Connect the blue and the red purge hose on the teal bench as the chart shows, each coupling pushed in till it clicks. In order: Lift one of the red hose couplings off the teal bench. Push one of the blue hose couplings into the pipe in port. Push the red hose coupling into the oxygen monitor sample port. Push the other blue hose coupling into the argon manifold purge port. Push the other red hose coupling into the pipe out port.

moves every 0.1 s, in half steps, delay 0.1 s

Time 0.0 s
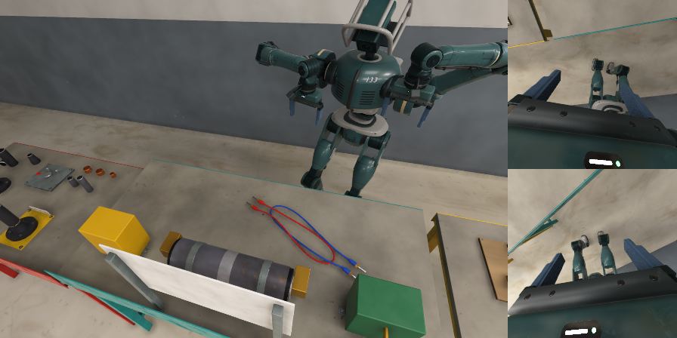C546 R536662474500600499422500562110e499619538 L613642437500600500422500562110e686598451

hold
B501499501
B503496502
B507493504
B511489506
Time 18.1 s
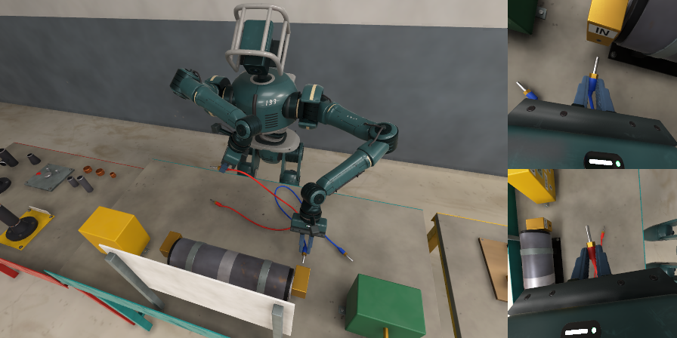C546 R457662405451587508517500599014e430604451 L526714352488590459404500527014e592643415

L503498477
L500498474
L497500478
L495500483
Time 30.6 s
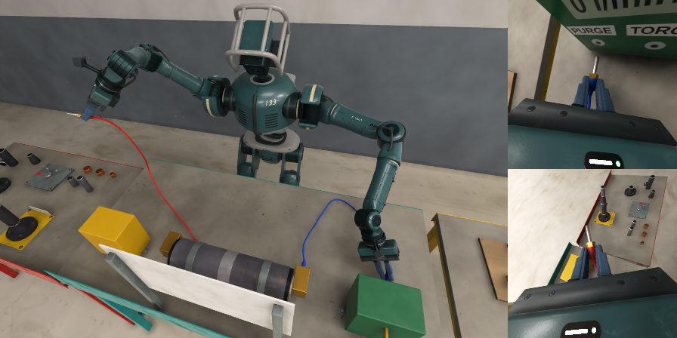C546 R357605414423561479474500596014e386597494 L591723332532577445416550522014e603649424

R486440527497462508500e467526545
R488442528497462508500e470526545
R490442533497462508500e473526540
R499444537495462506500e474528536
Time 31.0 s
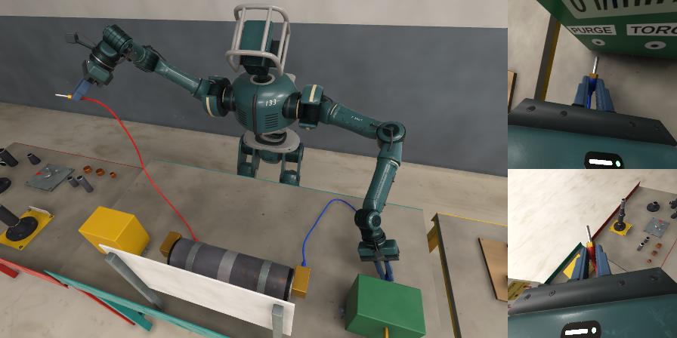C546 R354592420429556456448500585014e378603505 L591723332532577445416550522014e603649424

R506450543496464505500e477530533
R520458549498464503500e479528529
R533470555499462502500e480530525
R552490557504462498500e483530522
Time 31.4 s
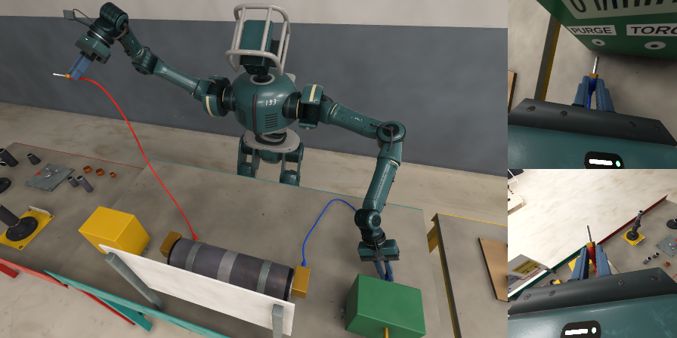C546 R355581429443552436426500567014e373609512 L591723332532577445416550522014e603648424

R563510555509464495500
R570526550512464492500
R572538544515464491500
R571548539518464494500
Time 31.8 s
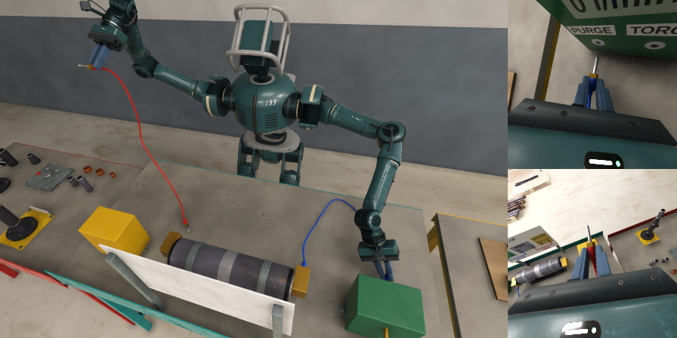C546 R368582441464556425410500543014e370615517 L591723332532577445416550522014e603649424

R568556533519466492500
R563566527519466492500
R555576521519466495500
R543588511520466498500
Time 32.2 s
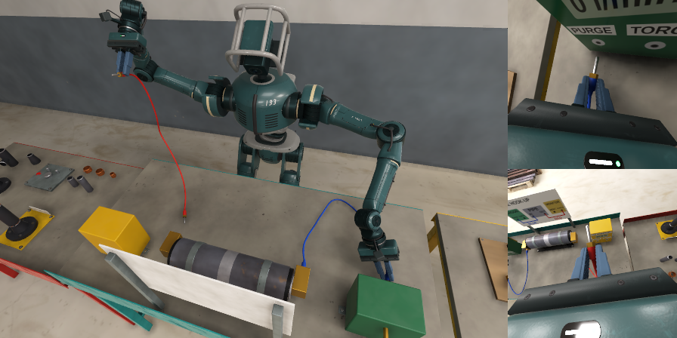C546 R383593449486566426402500518014e367621521 L592723332532577445416550522014e603649424

R531598499518466499500
R516606487519474502500
R502608478516484505500
R488606470511496509500
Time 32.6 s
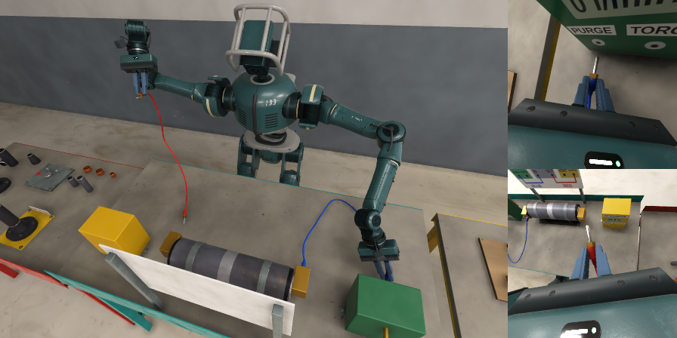C546 R389614449502575434400498495014e364632523 L591723332532577445416550522014e603649424

R477604464507504513500
R470602461506510515500
R467598458507512513500
R465596457507512513500
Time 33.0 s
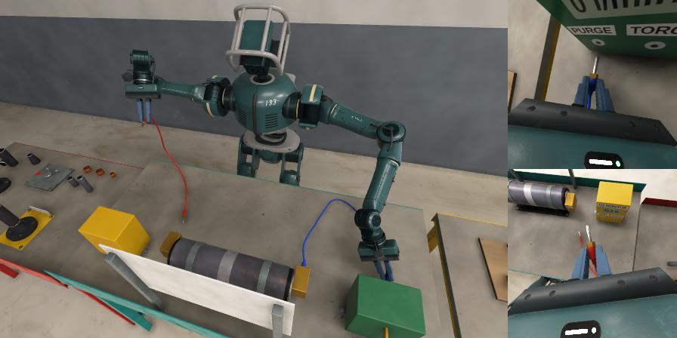C546 R385637441494580440401490496014e362642526 L591723332532577445416550522014e603649424

R465598457506512515500
R465596457504512514500
R465596457507512513500
R465596457507514513500
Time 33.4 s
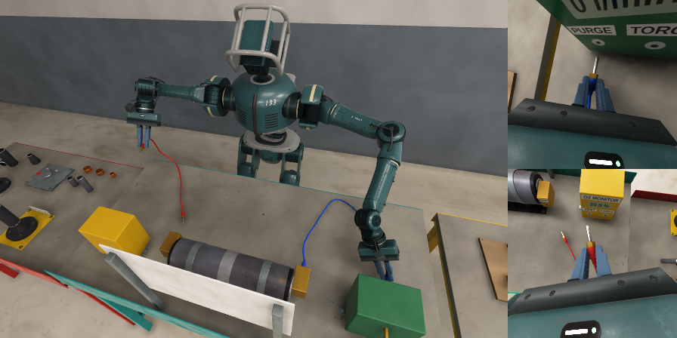C546 R377659432481581445402479504014e362645525 L591723332532577445416550522014e603649424

R465596457506514515500e498490468
R465596457507514513500
R464594456507514513500
R465598457507514513500
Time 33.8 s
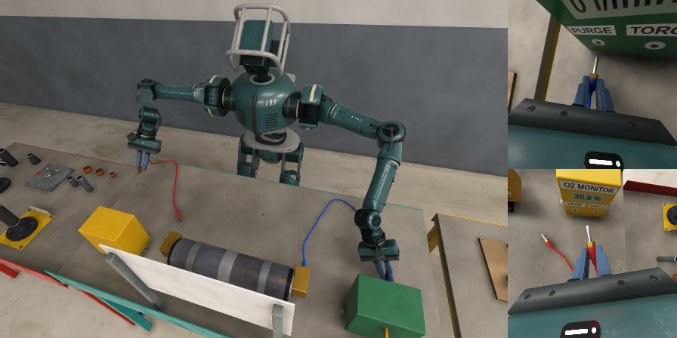C546 R370680422467581452406469512014e361644518 L591723332532577445416550522014e603648424

R464596456507514513500
R464594456507514513500
R465594457508514512500e510502416
R467590458508514512500
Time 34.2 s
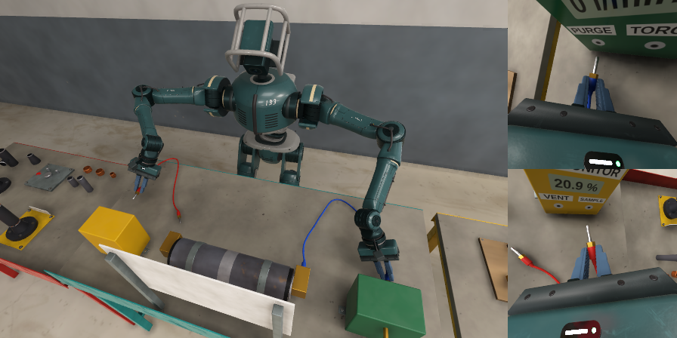C546 R361704411454580463411458520014e362644499 L591723332532577445416550522014e603648424

R470582461506512512500
R478562470504510508500
R483538479503506505500
R490516490
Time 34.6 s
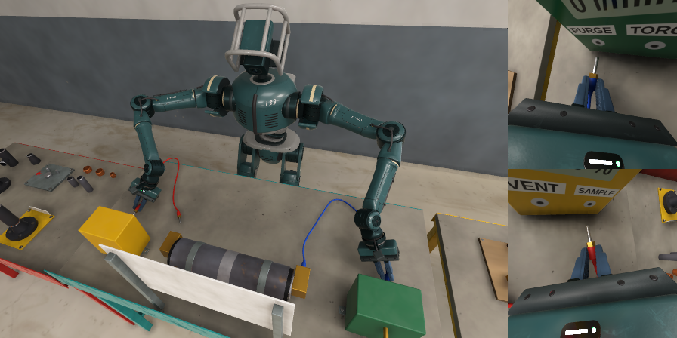C546 R356719405446578470416451524014e365647487 L591723332532577445416550522014e603648424

R498504496
hold
hold
R500500500
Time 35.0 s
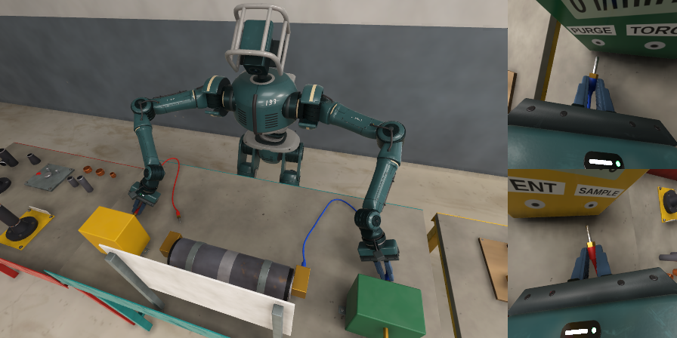C546 R355721403445578471417450524014e365648485 L591723332532577445416550522014e603648424

hold
hold
R494496495 L501496493502500501500
R486492489 L501492486503500500500
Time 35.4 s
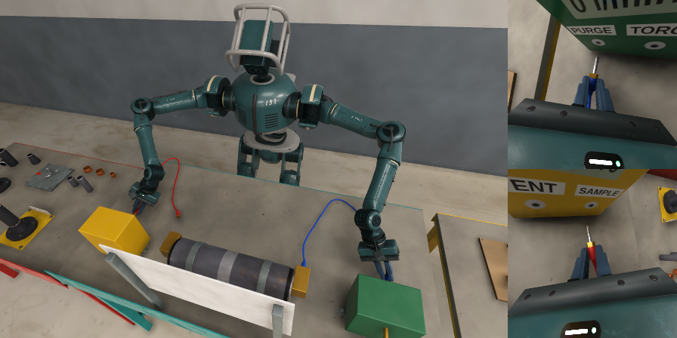C546 R355722403445578471417450524014e365648485 L591723332532577445416550522014e603648424

R481490482 L499492482
R480490477 L498494480
R486494479 L497498485
R492498484 L497500488503500500500
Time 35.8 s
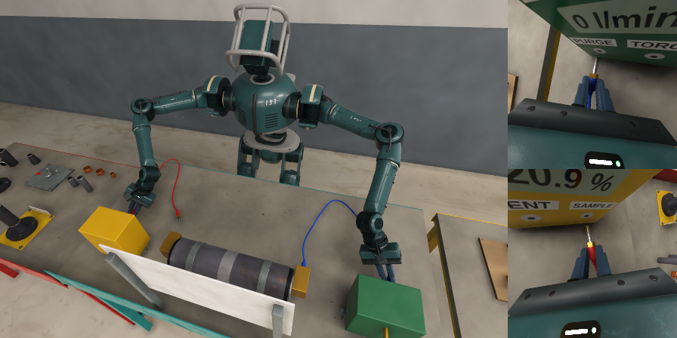C546 R351720399445578471417450524014e366648482 L592721328532578446417550523014e599648421

R494500488 L496500489
R496500489 L496500489
R499500489 L497500490
R497500490 L499500492
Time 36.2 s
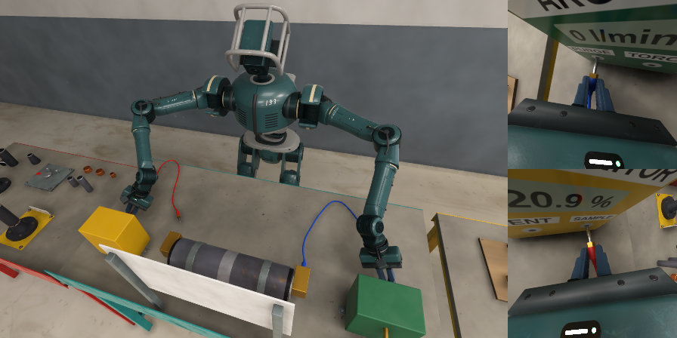C546 R350720397445578471417450524014e367648481 L591722326532579447417550524014e597648419

R499500494 L499500494
hold
R500500500
hold
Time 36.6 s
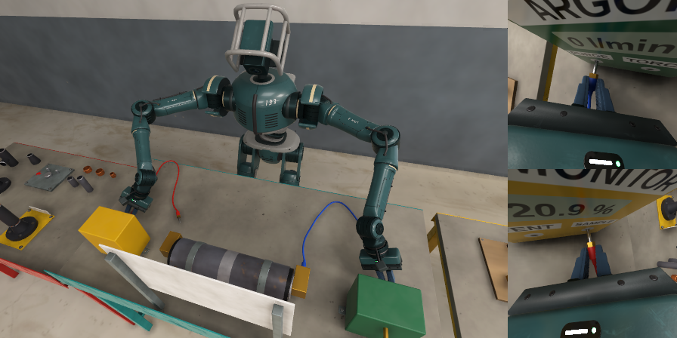C546 R350719395445578471417450525014e368648479 L590722325532578447417550524014e597648418

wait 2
R498500493 L499500492
R495500483 L495500483
R495500478 L493500479
R493500474 L493500474497500500500
R491500473 L491500470
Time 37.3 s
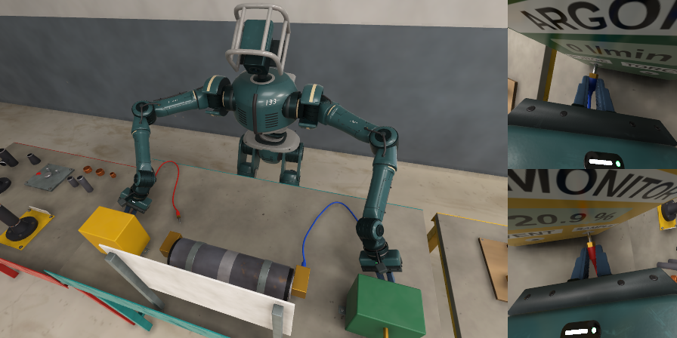C546 R349719393445578472417450524014e369648477 L590722323532579448417550524014e594649416

R491500470 L489500468
R489502466 L489500463
R490502467 L489500463
R493500477
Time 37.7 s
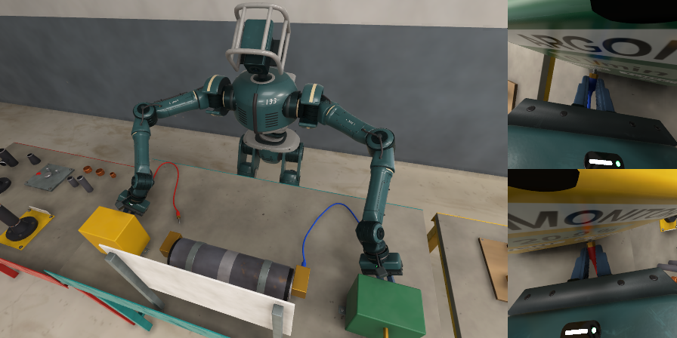C546 R348719390445579472417450524014e370649474 L589722320532579448417550524014e591650414

L492500481
hold
hold
R498500493 L496500492
R500500503 L499500502
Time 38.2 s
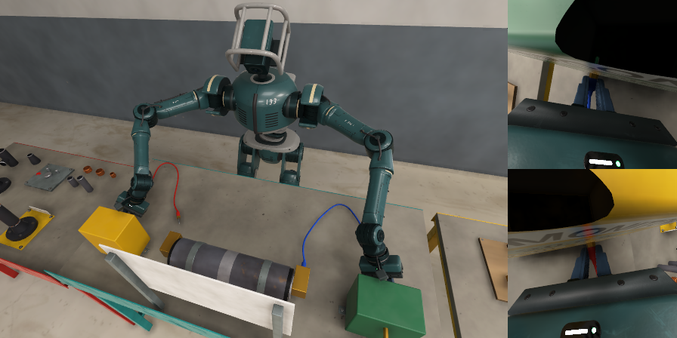C546 R348719390445579473417450524014e371649473 L589722319533579448417550524014e590650413

R502500504 L499500504
hold
hold
L500498500500500500500 B500500500
hold
